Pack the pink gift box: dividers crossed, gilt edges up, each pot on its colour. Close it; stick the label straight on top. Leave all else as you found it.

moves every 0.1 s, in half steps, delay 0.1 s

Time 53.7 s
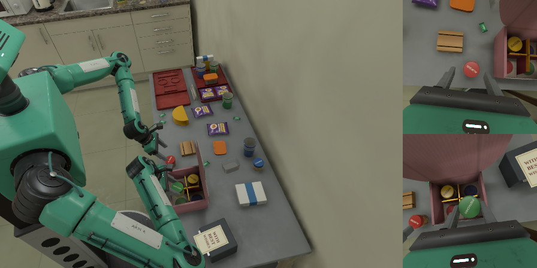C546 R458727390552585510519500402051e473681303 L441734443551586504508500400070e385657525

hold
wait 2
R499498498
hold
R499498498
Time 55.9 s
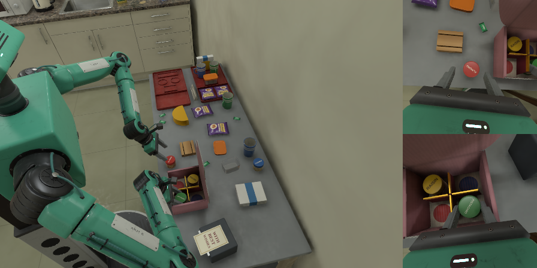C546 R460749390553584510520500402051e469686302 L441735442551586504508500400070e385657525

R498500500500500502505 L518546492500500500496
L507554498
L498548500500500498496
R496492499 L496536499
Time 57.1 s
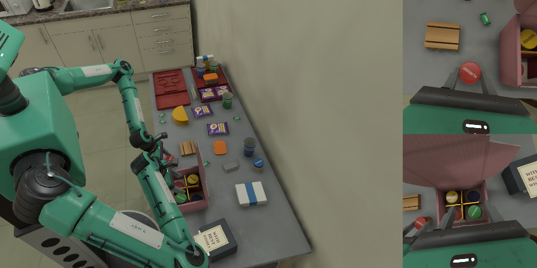C546 R464719393552584514525500403070e476676302 L444748441551586504508500400051e387665521

R544400523500488498500 L498472500
R542400523500488498500 L499446496
R544398523502486499500 L501424486
R544400523502486499500 L505418470500498500500
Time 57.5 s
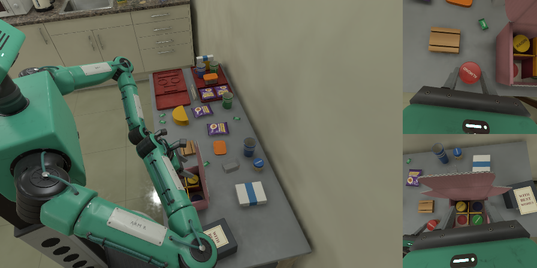C546 R474698398551584519534500406070e482664303 L444741441551586504508500400051e387662522

R544400523500488498500 L512420451500496500500
R544402523500488498500 L518430436500494500500e565480461
R556410522502488499500 L525444424500494500500
R570428517502488499500 L530460419500492498500
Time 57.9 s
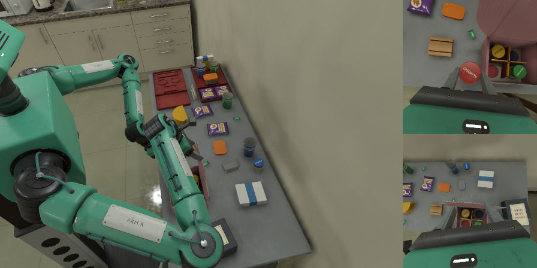C546 R483678403550583524543501410070e486652304 L447725430551586505511500401051e396657518

R586462511500490498500 L532486413500492498500
R597498509500492498500 L527508414500492500500
R595532517500490498500 L522518427500492500500
R584554527500488498500 L517514447
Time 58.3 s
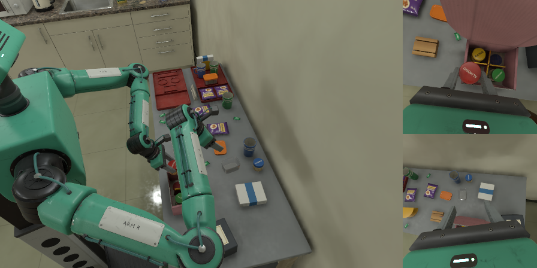C546 R502673406548583528549501413070e486646301 L453724413550586509517500401051e411660502

R569572536501488496500 L507508471
R562580540501486496500
R555584543501486496500
R556582541503486497500
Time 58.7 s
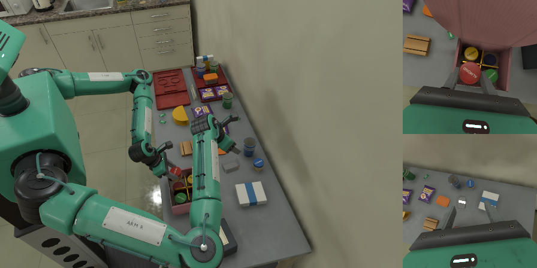C546 R518687413546582533557500418070e486651302 L455725407550586509518500402051e415663494

R556586541502484499500
R558586539500484498500
R557584543501486496500
R555584543501486496500
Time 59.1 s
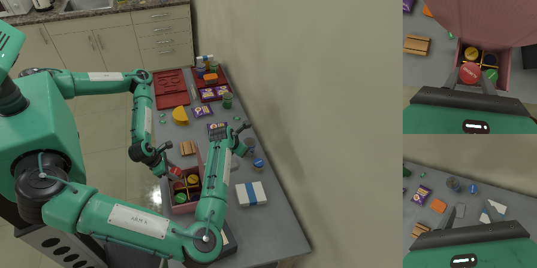C546 R531705421543582538565501424070e485658308 L455725407550586509518500402051e415663494

R555586543500486498500
R556584541500486498500
R554584540500486498500
R552584540501486496500
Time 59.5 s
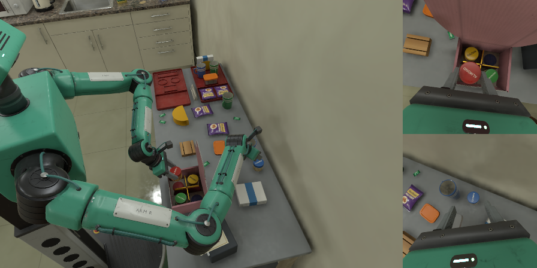C546 R544722430540581543573500431070e485664320 L455725408550586509518500402051e415663494

R545570534503488497500
R533554527500490498500
R515530514
R501512506
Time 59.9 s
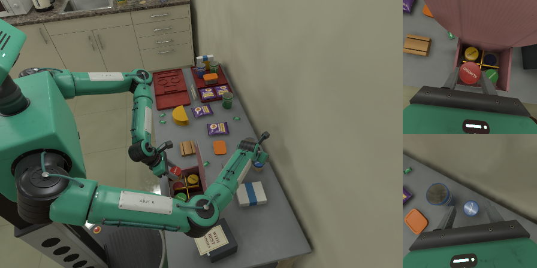C546 R553735436537580547578500438070e484668333 L455725408550586509518500402051e415663494

hold
hold
R496498501
hold
R495498503
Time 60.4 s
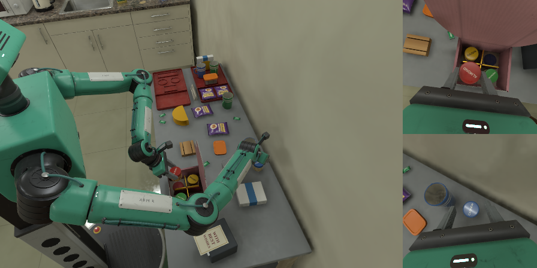C546 R553736437537580547578500438070e483669334 L455725407550586509518500402051e415663494

hold
L498498500
hold
R496496501
hold
L498510501500498500500
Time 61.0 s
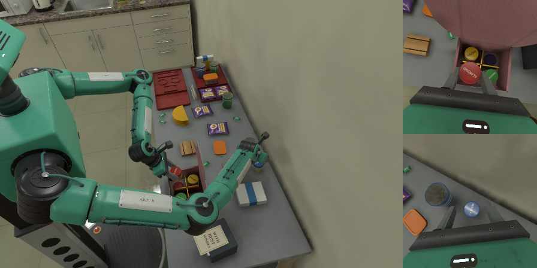C546 R553736437537580547578500438070e483669335 L455726407550586509518500402051e415663494

L498532501
L500554502499500498500
L500564500499500498500
L498568501
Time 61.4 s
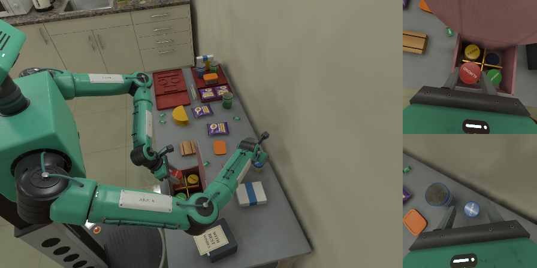C546 R553736437537580547578500438070e483669335 L456734408550586509519499402051e414667493

L496564501
L496554501
L496538501
L496520499
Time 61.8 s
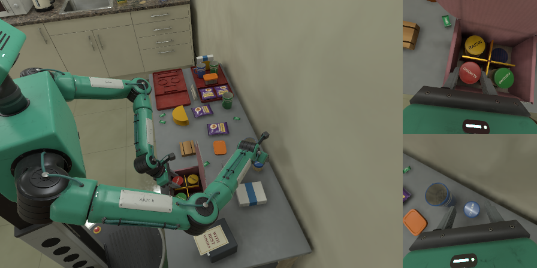C546 R553736437537580547578500438070e483669335 L456746408551586509519499402051e411673492

L498508500
hold
hold
R497530497500500500496 L498504501
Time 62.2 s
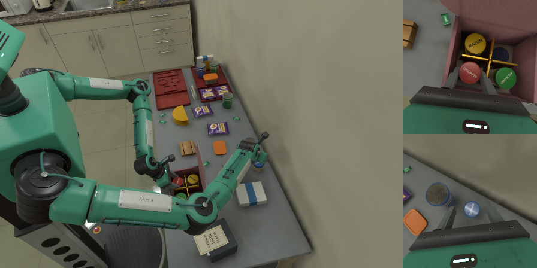C546 R553736437538580547578500438070e483669335 L456747408551585509519499402051e411675491

R495560497 L498502501500500502510
R493566496500500500496 L498500501500500502505
R496548499
R496526501500500498496
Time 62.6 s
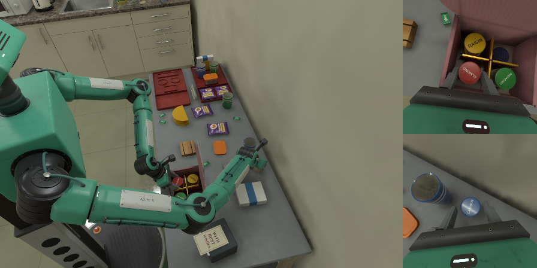C546 R552747437537580547578500438063e481673337 L456748408550586509519499402056e411675491

hold
L498498500
R499496498500500500496
hold
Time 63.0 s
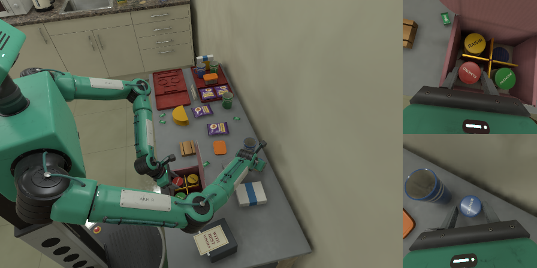C546 R552749437538580547578500438055e480675339 L456747408550586509519499402056e411674491

R498498500500500500496
hold
R496498499500500500496
hold
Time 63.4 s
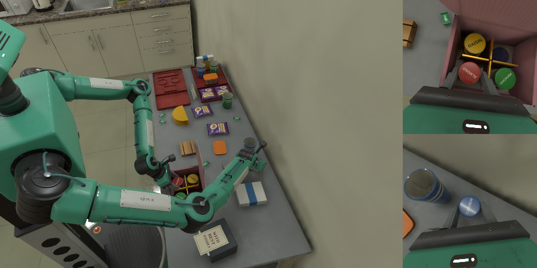C546 R552749437538580547578500438051e480675339 L456748408550586509519499402056e411674491

L498494500
L498468500
R496496499500500500506 L498438500
L500416502
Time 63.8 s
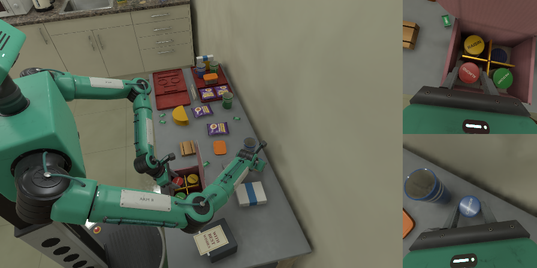C546 R552749437538580547578500438051e480675338 L456743408551586509519499402056e411673492

L500410508500502498504
L499426539502508492500
R498492501 L498448574501514488500
R498466501 L496470598501516488500
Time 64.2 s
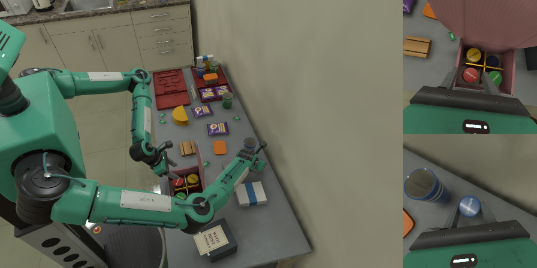C546 R552749436537580547578500438050e480675338 L456727413554584508515499401060e413664497

R493434502 L497482604502514490500
R481410495500504500500 L496490606502510492500
R464402487500508500500 L495494604501508494500
R449402479502512500500 L497494604501506494500
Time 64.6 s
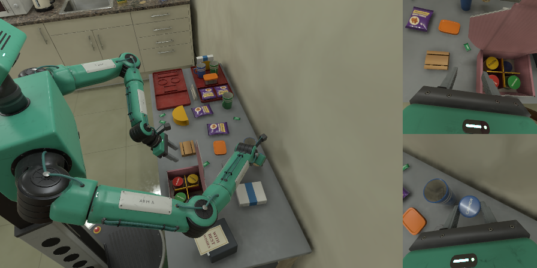C546 R550736436538580546577500436050e483671333 L456724434560580503506499400060e399655516

R440404477502514500500e513466446 L497496604501506494500
R436408476500516500500 L497496604501506494500
R435408478500516500500 L495496602501506496500
R435408478500516502500 L497496586501504496500
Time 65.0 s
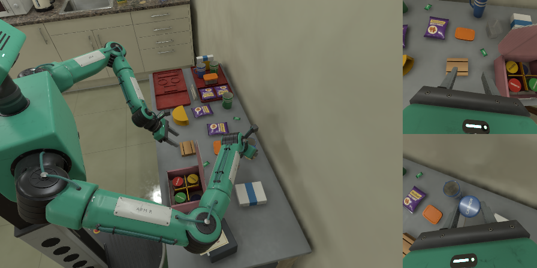C546 R538716431544579542570500428050e485664320 L456724456563578501502500400060e381647530

R436410476500514502500 L496498565
R436408476500514500500 L498498534500502498500
R436408474500516500500
R434408475500516502500
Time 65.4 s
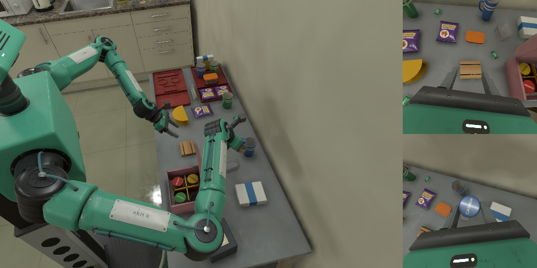C546 R525698426548579538562500421050e486658313 L456723468564576500499500400060e369643536

R429414478500514502500
R422418481500514500500 L498498500
R414424483500512500500
R408432488500510502500 L498498500
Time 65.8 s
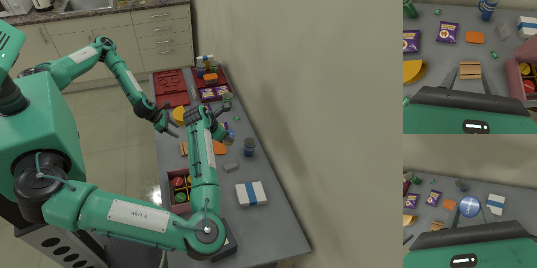C546 R510680422552579532553500415050e488652312 L456723468564577500500500400060e369643536

R403440491500510502500
R397448493500510502500
R392458494498508501500
R389474491498508500500e510476552
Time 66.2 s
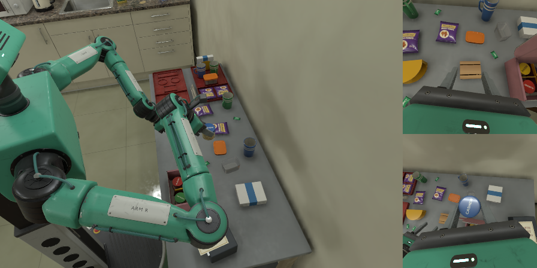C546 R490668419553580529547501412050e490648317 L456723468564577500500500400060e369643536

R393498484500510500500e510458542
R415538471500512502500e511450515
R444574461500512502500e502476500
R474598456500512502500e494520482
